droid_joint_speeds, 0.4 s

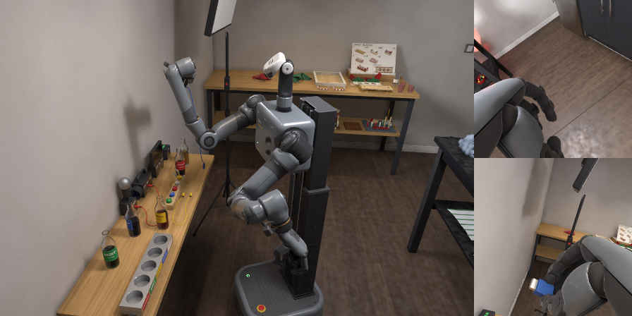R joints 64 1 22 104 -96 -115 49, 421 -401 555, 22 -45 -87, -54 -80 28, 11, tips 17 32 123, 25 63 125, 6 57 124, -13 42 56. L joints 47 0 74 114 -70 -104 61, 258 582 250, 26 3 -96, 85 -49 22, 10, tips 17 -28 108, 26 -65 109, 6 -44 75, -13 -41 67. Torso joints 717. Base. Camera 631 1294 1084, -24 -84 -49, -96 28 1

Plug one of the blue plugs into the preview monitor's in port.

[0.03, -0.01, -0.01, -0.02, -0.03, -0.01, 0.01, 1.00, 0.000, 0.000, 0.000, 0.000, 0.000, 0.000, 0.000, 0.000, 0.000, 0.000, 0.000, 0.000, 0.00, 0.01, 0.00, 0.00, 0.00, 0.00, 0.00, 0.90, 0.000, 0.000, 0.000, 0.000, 0.000, 0.000, 0.000, 0.000, 0.000, 0.000, 0.000, 0.000, -0.002, 0.000, 0.000, 0.000]
